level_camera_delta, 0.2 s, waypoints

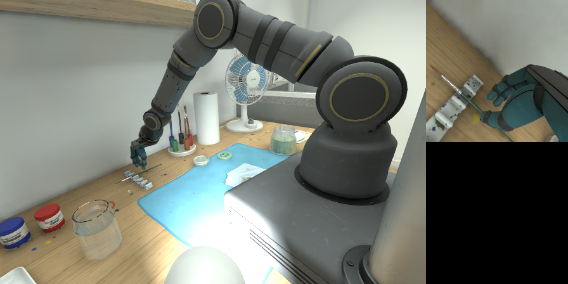R -278 329 614, -8 100 -2, -78 -5 62, 17, tips 13 25 105, 20 54 105, 6 54 106. Base. Camera 1128, -2 39 92, 100 6 0

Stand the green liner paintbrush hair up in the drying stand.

R498520500501499500501t500499500 B500500500
